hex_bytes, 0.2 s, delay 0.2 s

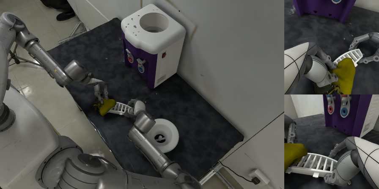R -65 1059 547, -54 82 18, 31 0 95, 40, tips 14 21 134, 25 79 136, 6 76 135, -11 72 131. L -193 1021 584, 27 68 -68, -50 -50 -70, 6, tips 15 -33 135, 26 -52 135, 10 -56 138, -11 -48 129. Base. Camera 1088, 1 85 52, 100 -1 0

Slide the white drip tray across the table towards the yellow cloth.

800800800800800800C168008008008008008008008008008008008007F97FD7FE800800800FFF800800800800800800800800800800800800800800800
